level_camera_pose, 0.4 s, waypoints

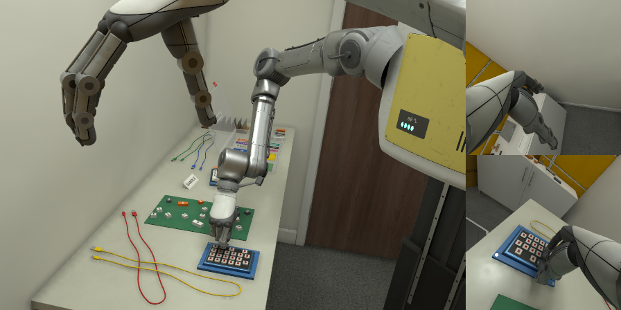R 25 663 907, 4 100 0, -26 1 -96, 3, tips 17 37 122, 19 64 123, 7 49 68, -11 46 60. L -75 120 362, 0 100 0, 87 0 49, 104, tips 9 10 133, 25 -112 135, 6 -113 135, -11 -113 131. Base. Camera 697, 3 39 92, 100 -7 0
R506666477504600500474501404003t500500500i500500500m500500500r500500500 L481530340500600500587500549104t500500500i500500500m500500500r500500500 B500500500

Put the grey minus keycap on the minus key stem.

R503664472497599488474488404010t499495500i499505500m500499510r500497510
